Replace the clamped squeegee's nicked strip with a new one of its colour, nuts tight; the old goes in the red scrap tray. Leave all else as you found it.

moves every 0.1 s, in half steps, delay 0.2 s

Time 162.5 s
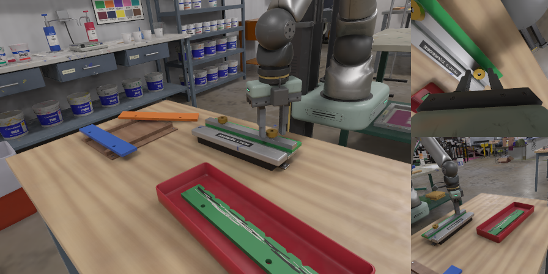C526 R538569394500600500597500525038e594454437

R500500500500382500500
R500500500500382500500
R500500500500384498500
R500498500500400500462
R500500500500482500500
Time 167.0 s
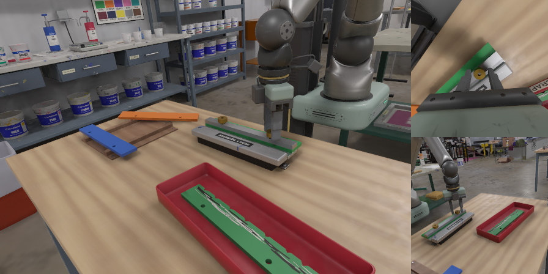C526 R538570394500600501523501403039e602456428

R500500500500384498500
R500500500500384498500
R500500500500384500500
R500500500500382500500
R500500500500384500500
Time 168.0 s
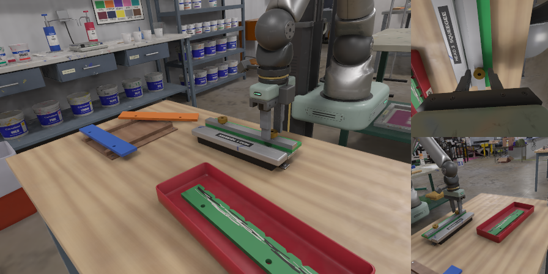C526 R538570394500600500567500574039e591454440

R500500500500610500500
R500500500500610500500
R500500500500612500500
R500500500500612500500
R500500500500610500500
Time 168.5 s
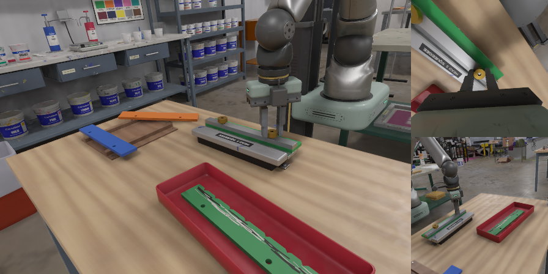C526 R538570394500600500600500499026e595454435

R500500500500610500500
R500500500500610500500
R500500500500610500500
R500500500500608500500
R500500500500592500500
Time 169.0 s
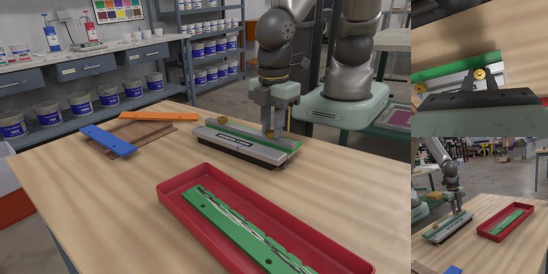C526 R538570394500600500548500412026e600456429

R500500500500576500500
R500500500500570500500
R500500500500568500500
R500500500500568500500
R500500500500566500500
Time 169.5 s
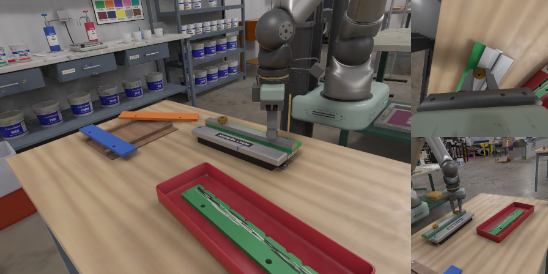C526 R538570394500600500467500406026e605458423

R500500500500550500500
R500500500500534500500
R500500500500486500500
hold
hold
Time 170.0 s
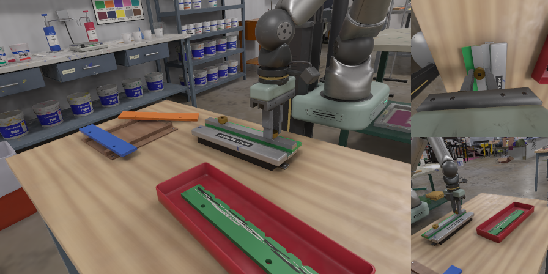C526 R538570394500600500426500432025e608460420

hold
hold
R500500500500520500500
R500500500500540500500
R500500500500534500500
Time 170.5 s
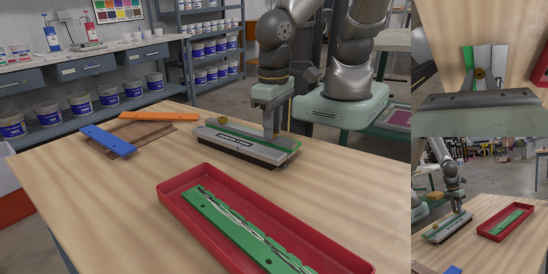C526 R538570394500600500432500427025e608460420

hold
hold
R500500500500506500513
hold
hold
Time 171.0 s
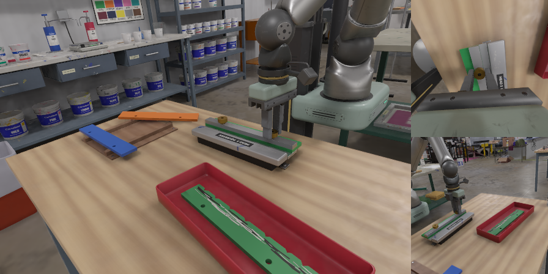C526 R538570393500600500421500439028e609461419

hold
hold
hold
R500468502
R500434500
R500408500
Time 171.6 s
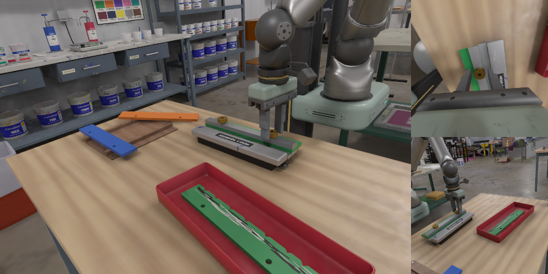C526 R538570393500600500420500440038e609461419

R500402500
R500410502
R500432500
R500464498
R500488500
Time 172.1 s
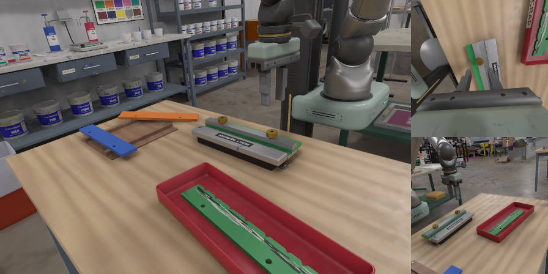C526 R538547394500600500420500440038e614453429

hold
hold
hold
hold
hold
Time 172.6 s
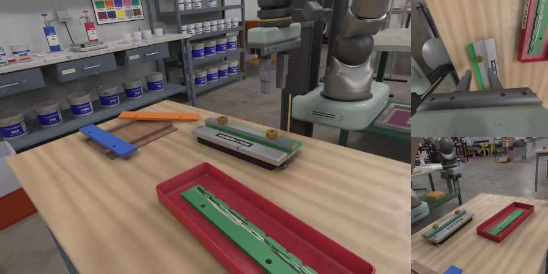C526 R538542394500600500420500440038e615452431

hold
hold
hold
hold
hold
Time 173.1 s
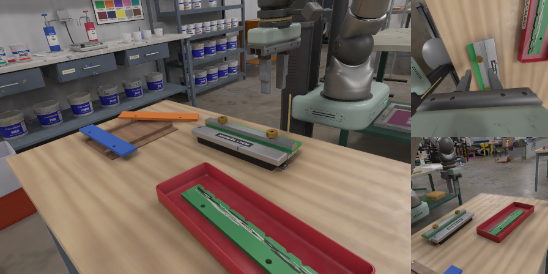C526 R538542394500600500420500440038e615452431

done
